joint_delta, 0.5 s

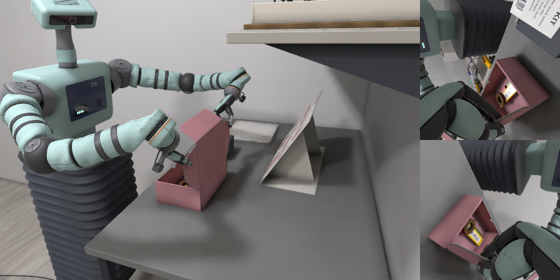R joints 66 43 -34 67 143 -110 -103, 577 -146 191, 47 54 -69, -86 47 -22, 0, tips 13 32 103, 18 43 104, 4 46 105. L joints 67 48 -39 65 149 -110 -108, 576 180 191, 47 -55 -69, 86 47 21, 5, tips 13 -28 105, 18 -45 106, 3 -48 106. Torso joints 278. Base. Camera 951 -812 578, -38 84 -39, 92 40 -3

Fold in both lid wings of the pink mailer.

R500501500501499501500500t505533479i497477486m500487492 L500500500501499501500495t506462478i498524485m501514492 B500500500
